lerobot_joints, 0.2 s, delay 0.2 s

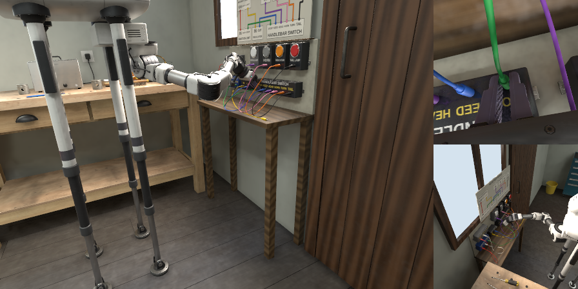R joints 67 74 -80 116 47 -75 49, 832 -91 861, 71 -3 -71, 6 100 1, 11. Torso joints 536. Base. Camera -113 -1271 1061, 46 82 -33, 86 -50 -5
{"j1.pos": 67.3, "j2.pos": 74.4, "j3.pos": -79.5, "j4.pos": 115.8, "j5.pos": 46.9, "j6.pos": -75.1, "j7.pos": 48.8, "grip.pos": 10, "t1.pos": 535.7, "forward.pos": 0.0, "left.pos": 0.0, "turn_left.pos": 0.0}

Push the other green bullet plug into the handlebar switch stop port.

{"j1.pos": 67.3, "j2.pos": 74.4, "j3.pos": -79.5, "j4.pos": 115.8, "j5.pos": 46.9, "j6.pos": -75.1, "j7.pos": 48.8, "grip.pos": 22, "t1.pos": 535.7, "forward.pos": -0.3, "left.pos": 0.0, "turn_left.pos": 0.0}
